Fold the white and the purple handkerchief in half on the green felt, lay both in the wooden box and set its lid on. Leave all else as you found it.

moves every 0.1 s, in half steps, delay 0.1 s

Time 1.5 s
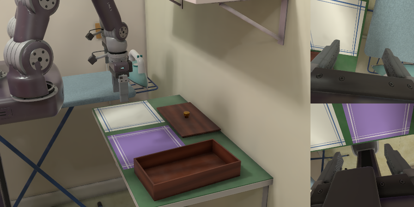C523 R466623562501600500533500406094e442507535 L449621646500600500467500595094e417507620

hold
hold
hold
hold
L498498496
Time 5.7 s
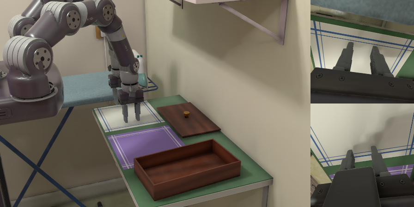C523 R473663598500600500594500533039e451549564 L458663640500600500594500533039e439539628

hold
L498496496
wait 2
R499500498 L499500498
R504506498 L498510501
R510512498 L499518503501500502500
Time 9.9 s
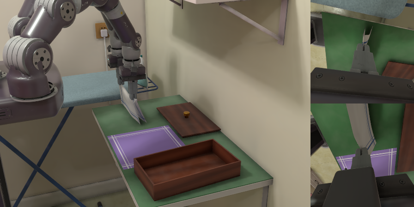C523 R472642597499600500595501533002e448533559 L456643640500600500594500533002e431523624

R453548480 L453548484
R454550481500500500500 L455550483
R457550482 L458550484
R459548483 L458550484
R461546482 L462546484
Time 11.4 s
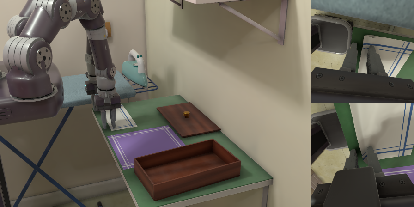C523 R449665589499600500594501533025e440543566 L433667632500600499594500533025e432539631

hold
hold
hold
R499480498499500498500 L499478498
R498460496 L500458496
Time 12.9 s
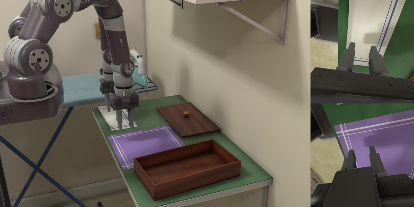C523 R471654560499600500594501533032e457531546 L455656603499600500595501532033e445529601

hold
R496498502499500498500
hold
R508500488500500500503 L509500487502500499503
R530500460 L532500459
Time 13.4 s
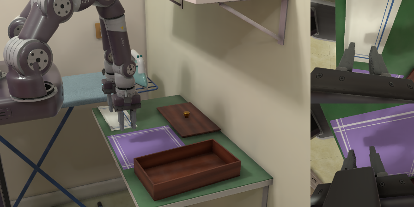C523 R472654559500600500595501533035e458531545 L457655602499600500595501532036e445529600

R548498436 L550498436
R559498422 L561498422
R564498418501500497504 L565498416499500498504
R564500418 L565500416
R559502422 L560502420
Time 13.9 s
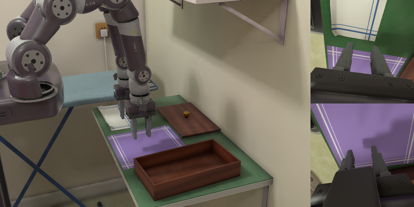C523 R488654540500600501594500533039e469531529 L473656582500600501595500532040e449533584

R545514440 L548514436
R530528460 L532528459
R515536480 L513536481
R504536494 L505536496
R498522501 L498522501
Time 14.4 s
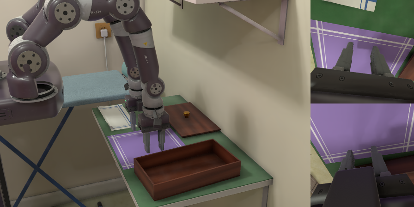C523 R496662530500600500594500533039e476539523 L482663573500600501595500532040e453542577

L496508502
hold
hold
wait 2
L499498503
R497498503 L497498503
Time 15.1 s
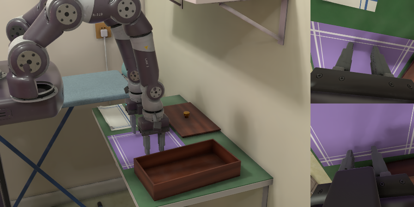C523 R496663530500600500594500533039e476539523 L481664573500600500595500532040e453543577

L497498503
hold
hold
hold
R500502500 L498502501
R505510498 L498508501500498500500
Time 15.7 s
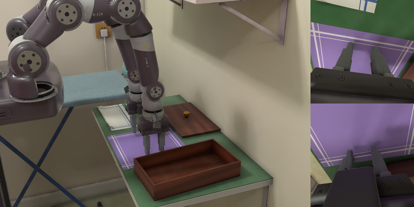C523 R496663530500600500594500533039e476540523 L481664573500600500595500532040e453543577

R507514497 L497514503
R504514498 L497514503
R500510500 L498510501
R497508499 L497508499
R497506499 L497506499
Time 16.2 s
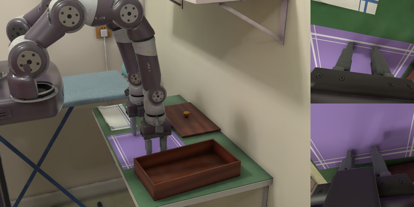C523 R498666530500600500594500533039e477543523 L481668573500600500594500533040e454546577

R498504501 L498506501
R497506499500500500490 L496506502498500501490
R496506500501500502490 L496506500500500500490
R496504500501502502492 L493506499500500500490
R493504499 L493504499
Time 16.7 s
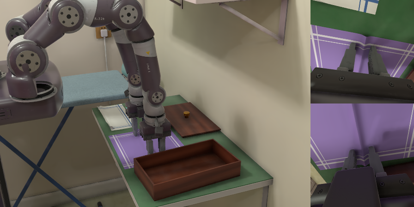C523 R497667530500600500594500533030e478544523 L481668573500600500594500533029e454546578

R490504498500500500490 L493504499500500500490
R490504498 L491504500
R490504498498500501496 L491504500500500500493
R489504496 L490504498
R490504498501500502495 L493504499501500502495
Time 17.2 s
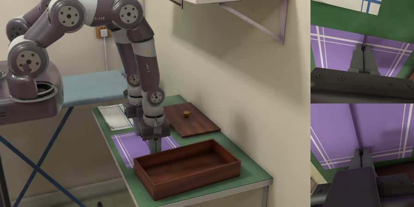C523 R497667530501600500595499532007e477543523 L480668573501600500594500533006e454546577

L490504498
R490504498
hold
hold
hold
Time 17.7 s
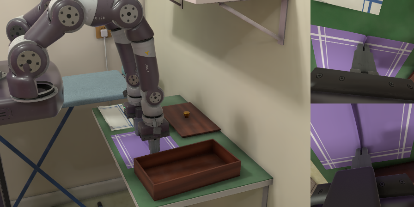C523 R496667529501600500595499533002e477543523 L480668573500600500594500533002e454546577

R495486498 L494486501498500501500
R497466499 L496466502
R506442504 L505444502
R511430506 L509430505
R518422510 L517422508
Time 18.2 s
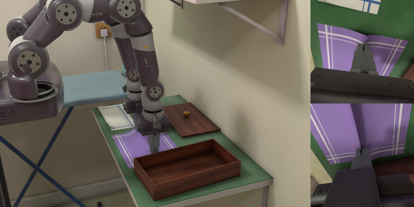C523 R497658529500600500595500532002e474534522 L480660573500600500594500533002e451537578

R525420511 L522420510
R529422511499500503500 L529422511
R532428512 L532428512
R526444510 L526442510
R514462507 L513462505
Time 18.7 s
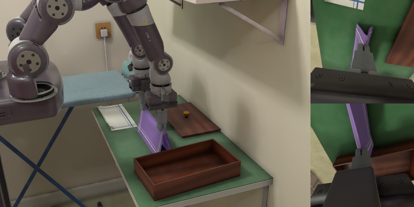C523 R504638532499600500595501532002e468522520 L488639576500600499594500533002e446525581

R491488500 L490490498
R469512490 L467514491
R454530486 L453530484
R448540482 L449538484
R446544483 L449546484
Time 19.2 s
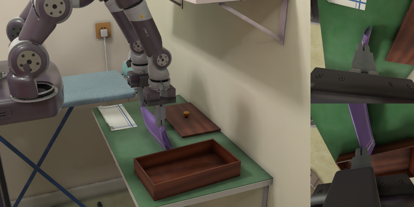C523 R498639530499600500595501532002e467522520 L482641574500600500594500533002e445525579

R449546484 L449548484
R451548485 L451550485
R453550484 L454550486
R456550485 L457550487
R458548486499500498500 L458550486
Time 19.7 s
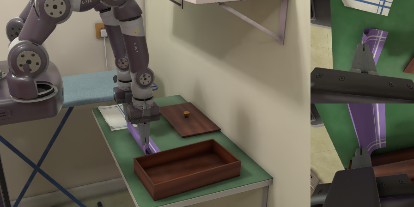C523 R486653526499600500595501532002e470530520 L470655569500600500594500533002e446532574

R459546488 L462546489
R462540489 L465542490
R467530491 L467532491
R474520492 L473522493
R481510493 L480510496
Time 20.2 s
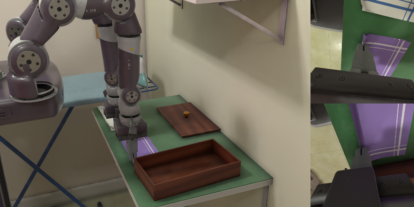C523 R476664523500600500595500532002e472539521 L460666566500600500594500533002e448540569

R488504497500500500512 L488502497500500500512
R488498499 L489498496
R486498498498500501511 L488498497500500500517
R485498496 L485498496
R485498496 L485498496
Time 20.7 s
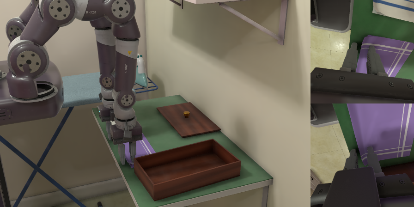C523 R473665521499600500595501532024e472539521 L457667565500600500594500533024e447540568

R490498498 L490498498
hold
hold
hold
hold
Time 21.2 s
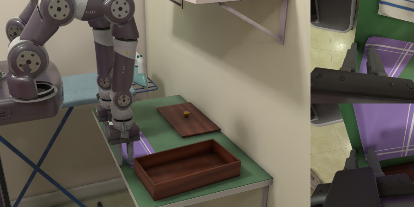C523 R472665521499600500595501532024e472539521 L455667564500600500594500533024e446540567

R498480501 L498482501
R496460502 L496462502
R495448509 L495448509
R492446521 L491446519
R485460544 L482460543
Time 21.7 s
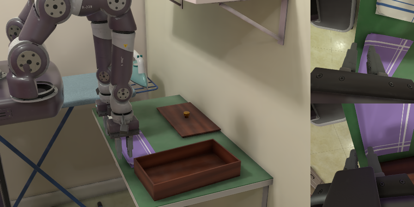C523 R471657522499600500595501532024e467529522 L455658566500600500594500533024e443531570

R478478567500500500500 L476478568
R474490587e480492582 L472492588e485490573
R470496597e477498590 L466498599e478498582
R468498603 L463500602
R466498603 L462500601
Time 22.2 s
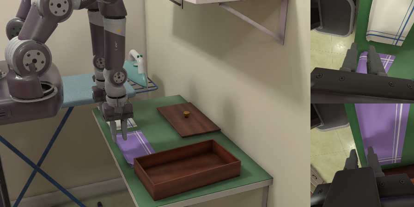C523 R464653543500600499595501532024e458527542 L448654586500600500594500533024e439527589

R467496601502500499500 L465498597
R470496604 L468498598
R473496605 L469498600
R470496604 L469496600
R465500597 L470496597
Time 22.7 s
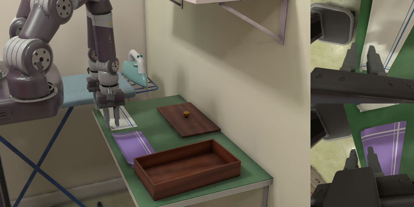C523 R455652570500600499595500532024e445528557 L438655613500600499594501533024e433527614

R468504589 L473500591
R477514570 L480510571
R484524547 L487520548
R492532521 L496528524
R497532503 L501530506
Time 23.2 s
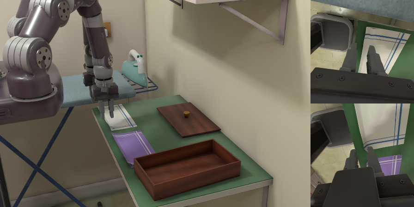C523 R449656589501600499595500532024e439536566 L432658632500600499594500533024e427532627

R499520498 L502518499
Re497512488 Le478510481
Le479504483
R498498496 Le480504485
Le482504484
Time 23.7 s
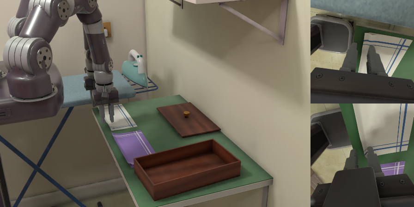C523 R449660589500600500595500532024e438539565 L432662632500600499594500533024e426535627

Le482504484
Le482504484
R500498496 L498498496e482504484
Le482504484
Le482504484
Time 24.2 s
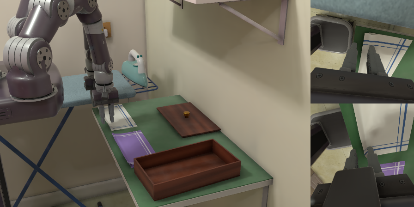C523 R449660589500600500595500532024e439539565 L432662632500600499594500533024e426535627

Le482504484
Le482504484
Le482504484
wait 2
R498510496 L500508496
R498520496 L500520496
R498524496 L498524496502500499500
R498524496 L498520496
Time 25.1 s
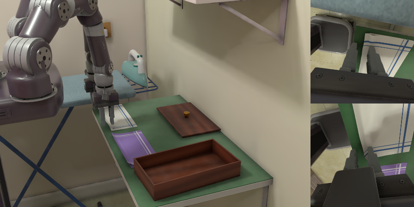C523 R449663589500600500595500532024e439542566 L433665632500600500594500533024e426539626

R498518496 L498516496
R499512498503500501492 L501512497500500500492
R504506500 L504506500
R507502501500500500491 L504504500500500500493
R509502500 L507502501
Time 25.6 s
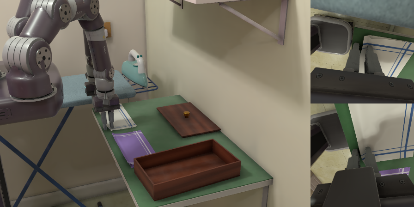C523 R450666589500600500595500532009e440545566 L433668632500600500594500533009e426541626

R509502500500500500495 L507502501500498500495
R510502502500500500495 L512502501500498500495
R510502502 L512502501500500500500
hold
hold
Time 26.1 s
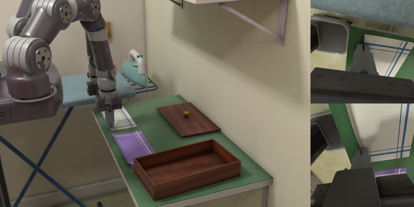C523 R452666590500600500595500532002e441545566 L435668632500600500594500533002e428541627

hold
hold
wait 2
R504484500 L504484500
R510464502 L510464502
R518442505 L517444503
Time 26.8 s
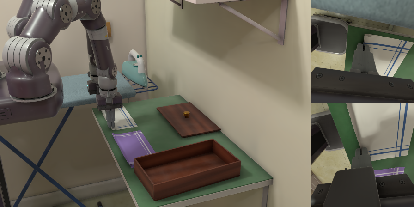C523 R453663590500600500595500532002e441542565 L437664633500600500594500533002e429538627

R525430506 L524430504
R524436504 L527434505500502500500
R520448504500502500500 L522448505
R516454506500504500500 L520454504500504500500
R513456505500504500500 L519454502500506500500
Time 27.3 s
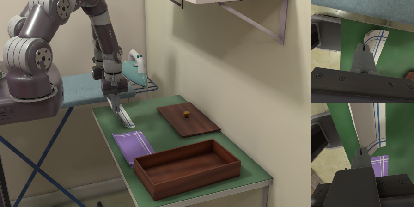C523 R459647592500600500595500531002e442531560 L443649635500600501595500532002e433523627

R503450501502512499500 L523446503501512497500
R489444496504522498500 L526438504501522497500
R480440494505530498500 L525436502503530497500
R476440491505534498500 L528438498505534496500
R485446481504534500500 L540442486505536496500
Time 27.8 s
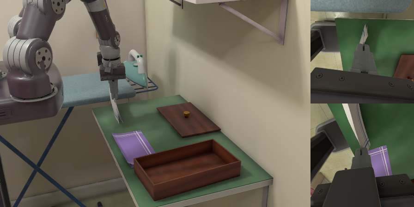C523 R456633592502600504600497510002e437519553 L450633636503600503599497510002e427511620

R497452469504534500500 L553450471503534497500
R508462459504536500500 L563460456502534495500
R513470452506536499500 L570470446502536495500
R515480451506536499500 L572480441502536495500
R516488453504534500500 L571490439502536495500
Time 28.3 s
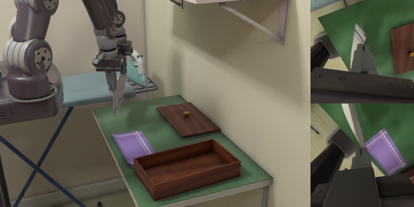C523 R458623581505599509597498476002e436509542 L468624625508600504597493477002e428507609

R518494457504534498500 L570494437502536495500
R518498459505536498500 L570498437503536492500
R517500459506536499500 L569500435503534492500
R518498461506534499500 L568500432502534495500
R520498462505534498500 L567500430502536495500
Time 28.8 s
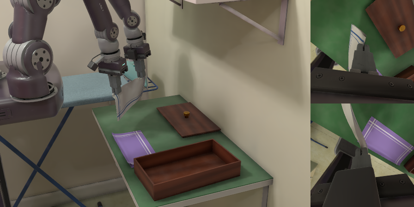C523 R464623570509599513584500446002e438506535 L487623609514599503584490446002e436512599

R521500464504536498500 L567500430501536493500
R523500468506534499500 L564500429506534495500
R525498469506534499500 L563500427513534494500
R524498467506536499500 L563500425513536494500
R526498471505534498500 L561500426511534495500
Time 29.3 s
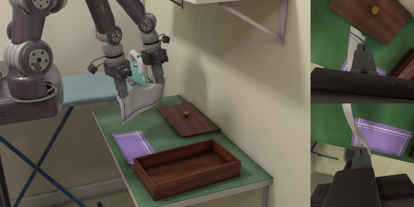C523 R470623562513598515562504421002e440505530 L505623590518598506561493421002e444519588

R525496473505532498500 L555500429512532497500
R524492476506530499500 L547500435510530498500
R519492483504524498500 L537500450507522497500
R512494488504516498500 L524498467505516498500
R506496495 L512500483
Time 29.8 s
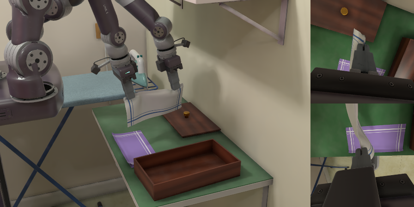C523 R476622556518597516541507409002e442505527 L518623574521597510540500409002e448527578

L502500495
hold
hold
hold
hold
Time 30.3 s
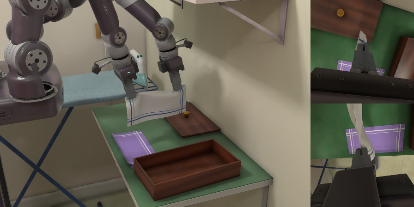C523 R477621556518597516541508409002e442505526 L518623574522597510540500408002e449528578

R496498502 L496498502
hold
hold
hold
hold
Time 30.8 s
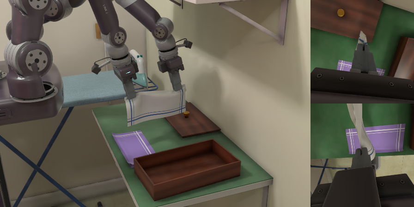C523 R477621556518597516541508409002e442504526 L518623574522597509540500408002e449528578

hold
hold
hold
B500495500
B500485500
B500473501
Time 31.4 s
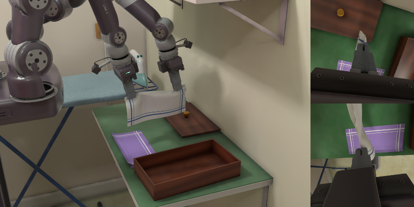C523 R477621555518597516541507409002e443504524 L518623573522597509540499408002e450528575

B500462501
B501452501
B501444501
L499498498502500499500 B501439501
L498498501 B500436501
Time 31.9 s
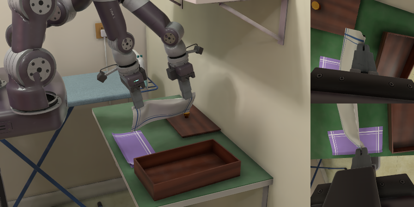C523 R487621529518597516541508409002e452504499 L528623547522597510540500408002e458528550

B500436501
B501439501
B501444501
B500452501
B500461500
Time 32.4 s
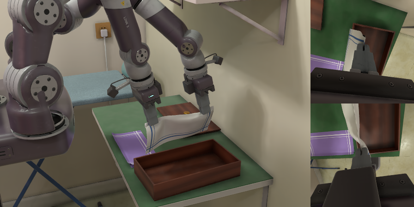C523 R497622499518597517542508409002e462504470 L539623517522597511541501409002e469528521

B501472500
B501483500
hold
hold
hold
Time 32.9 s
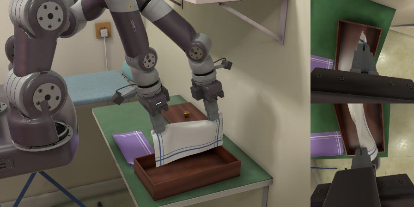C523 R500621492518597517542508409002e465504462 L541623510522597510541500409002e472527513

hold
hold
hold
hold
hold
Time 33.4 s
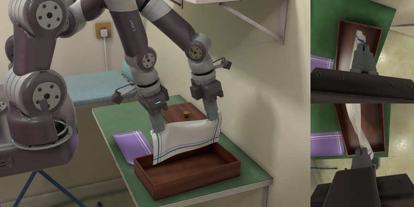C523 R500621492518597517542508409002e465504462 L541623510522597510540501409002e472528513

hold
hold
hold
hold
hold
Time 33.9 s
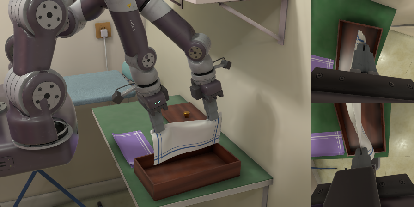C523 R500621492518597517542508409002e465504462 L541623510522597510541500409002e472528513

R501516493 L501514493
R505534482497502499500 L509532485499502498500
R510546469497504497500 L514546474501502497500
R514552458497504497500 L518552463501502497500
R516548449497502497500 L520546451
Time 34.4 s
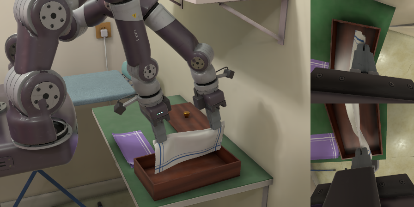C523 R503631486519597514540506408002e472510464 L544633505523597510540500408002e475536510

R519540445497500497500e546528490 L520538447
R518532448497500497500e543524487 L517532450
R513528457497502497500e534524487 L515528460
R501522484e518520501 L505520487
R493516514e508516518 L492514517498500501500
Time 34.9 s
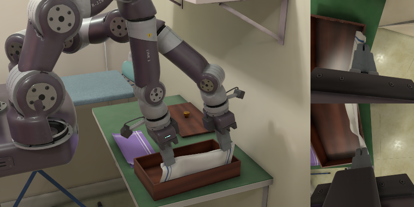C523 R507640476521597512539503408002e482517462 L549642494523597511540501408002e478549504

R482514541501498502500 L480514542
R475516555503498503500 L476518557496500502500
R472522559505500502500 L473522561497500503500
R473526561505500502500 L475526560498500505500
R474532558 L476532557499502507500
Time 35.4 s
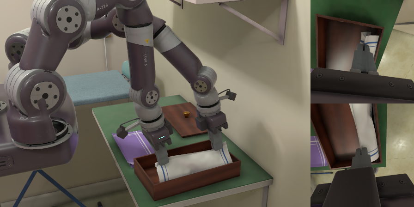C523 R501646489519597515540506408002e480523472 L543648508520598508540500408002e479546512

R476538553503500503500 L476536553497500508500
R478540548503500503500 L478540548498500505500
R480540542503498503500 L480542542498500505500
R482540537505498502500 L482540537
R484538532 L485538531499500503500
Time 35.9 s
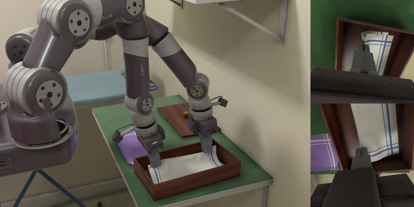C523 R496657502517597517540509409002e479534483 L538659520515599506539500408002e481551519

R487534524503500501500 L489532525499500503500
R490528516 L492526517
R493516508501500502500 L495516509
R496504502501500502508 L496506502500500500508
R498498496 L500498496
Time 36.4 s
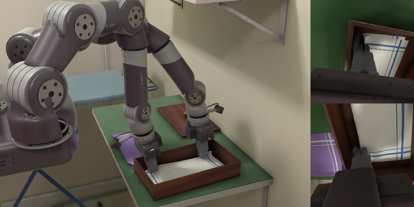C523 R494664506516597518540511409008e479540487 L536665524513599505539499408009e482556522

R501496493500500500508 L501496493500500500506
R501498493 L500496491
R500498496 L501498493
R500498496
R499498498
